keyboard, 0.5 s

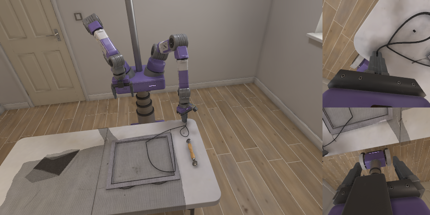R -277 641 1039, 0 100 0, -100 0 -9, 94. L 93 885 1063, 0 100 0, -80 0 -60, 3. Camera 904, -4 58 81, 100 8 0

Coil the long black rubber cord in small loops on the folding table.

L> a1 z15
